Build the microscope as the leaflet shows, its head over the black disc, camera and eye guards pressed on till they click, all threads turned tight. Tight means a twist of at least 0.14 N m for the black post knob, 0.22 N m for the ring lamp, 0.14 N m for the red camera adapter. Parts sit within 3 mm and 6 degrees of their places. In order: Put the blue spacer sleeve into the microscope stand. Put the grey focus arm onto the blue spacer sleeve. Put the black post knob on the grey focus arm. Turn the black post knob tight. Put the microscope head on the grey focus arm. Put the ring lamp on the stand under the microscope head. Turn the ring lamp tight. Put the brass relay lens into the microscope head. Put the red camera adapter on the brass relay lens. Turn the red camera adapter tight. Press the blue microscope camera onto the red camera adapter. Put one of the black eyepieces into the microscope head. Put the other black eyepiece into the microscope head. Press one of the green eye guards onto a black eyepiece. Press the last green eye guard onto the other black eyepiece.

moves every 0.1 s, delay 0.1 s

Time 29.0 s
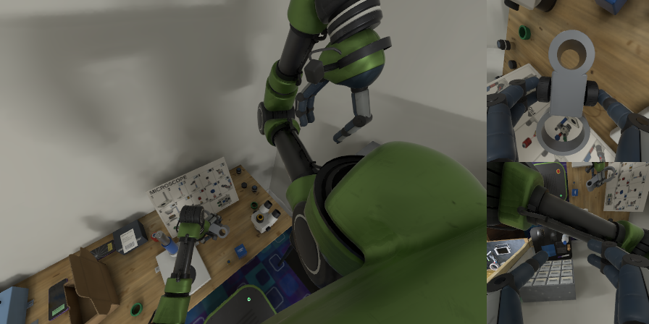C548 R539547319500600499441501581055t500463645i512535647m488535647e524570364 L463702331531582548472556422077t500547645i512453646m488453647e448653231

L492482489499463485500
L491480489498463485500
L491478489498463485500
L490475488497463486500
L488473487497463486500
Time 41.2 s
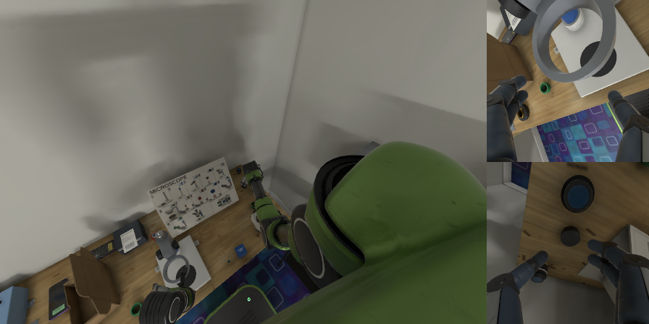C548 R504716412479597510460501408055t500463645i512535647m488535647e528649308 L434694268449582526585552502115t500567645i512435647m488435647e448649168

hold
hold
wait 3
R499500500
hold
hold
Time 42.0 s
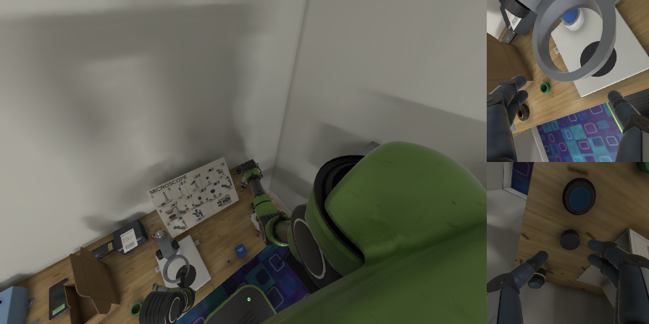C548 R504717413481598508461500408055t500463645i512535647m488535647e528648309 L434694268449582526585552502115t500567645i512435647m488435647e448649168

hold
R499507498
R497515498
R495522498
R495524499
R495522499
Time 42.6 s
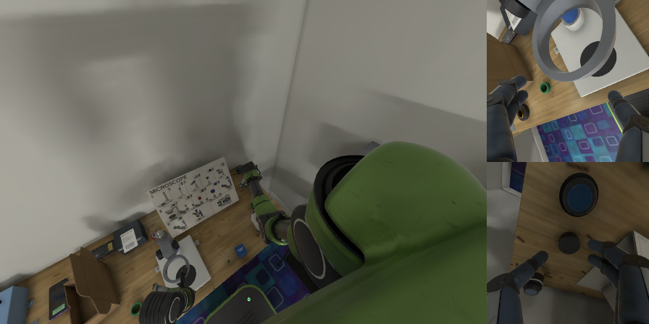C548 R502723413481598508461500408055t500463645i512535647m488535647e527647311 L434694268449582526585552502115t500567645i512435647m488435647e448649168

R497517499500500500500
R498509500
hold
hold
hold
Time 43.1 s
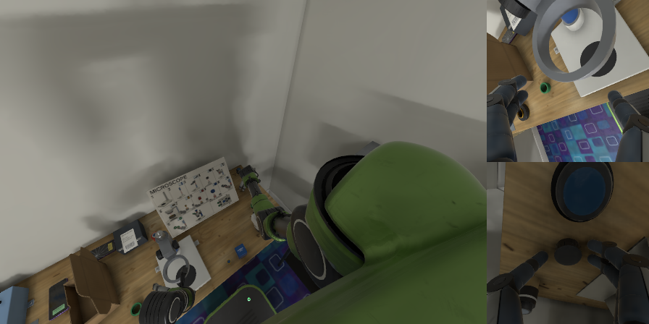C548 R501729413481598508461500408055t500463645i512535647m488535647e526646313 L434694268449582526585552502115t500567645i512435647m488435647e448649168

Rt500504500i500496500m500496500
Rt500505500i500495500m500495500
Rt500505500i500495500m500495500
Rt500505500i500495500m500495500
Rt500505500i500495500m500495500
Rt500505500i500495500m500495500
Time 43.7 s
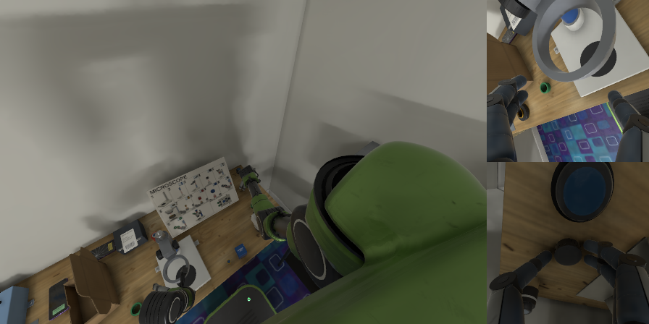C548 R501729413481598508460500408041t500470645i512529647m488529647e526646313 L434694268449582526585552502115t500567645i512435647m488435647e448649168

Rt500505500i500495500m500495500
Rt500505500i500495500m500495500
Rt500505500i500495500m500495500
Rt500501500i500499500m500499500
Rt500506498i500495498m500495498
R500500499t500512496i500491497m500491497
R500498499t500516494i500487496m500487496
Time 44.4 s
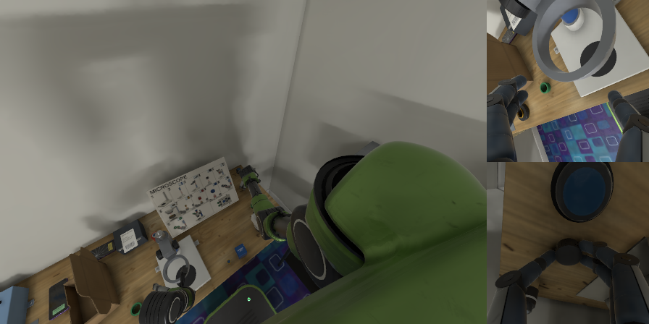C548 R501729413481598508460500408030t500476645i512523646m488523646e526646313 L434694268449582526585552502115t500567645i512435647m488435647e448649168

R500489499
R500478498500500499500t500515495
R501466494499496494500i500487496m500487496
R500458488499490487500
R499453477497484478500
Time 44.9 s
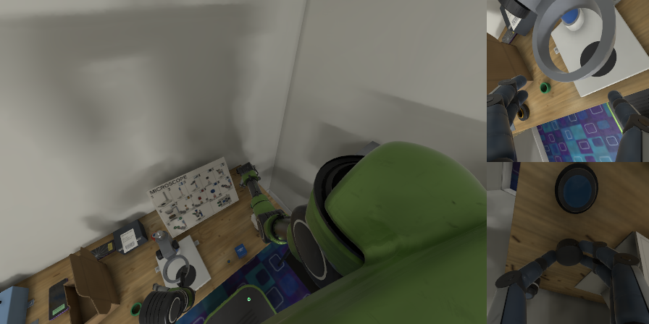C548 R502719411487599507465502406029t500477644i512523646m488523646e526648309 L434694268449582526585552502115t500567645i512435647m488435647e448649168

R497451468496480472500
R493450461496480471500
R488451457495481474500
R481454454495484481500
R476458453494487487500
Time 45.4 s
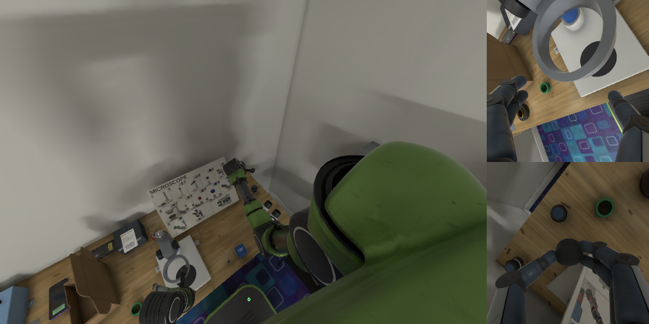C548 R499697394525597503495505400029t500477644i512523646m488523646e523652299 L434694268449582526585552502115t500567645i512435647m488435647e448649168

R470463454494490494500
R465467454493491499500
R460470455493492504500
R457473456492492508500
R456476456491492511500
